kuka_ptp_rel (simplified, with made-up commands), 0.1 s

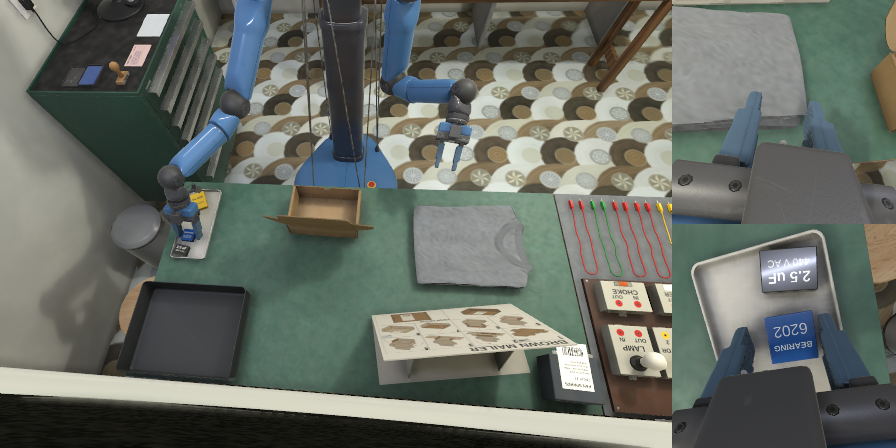R joints 26 35 58 11 -70 -26, 680 -460 22, 44 -1 -90, -3 -100 0, 61. L joints 46 -9 133 45 -84 -44, 451 373 183, 84 -14 -52, -17 -99 0, 40. Torso joints 653. Base. Camera 1117 158 1088, -43 -10 -90, -11 99 -6

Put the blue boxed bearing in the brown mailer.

R: GRIP(20.8)
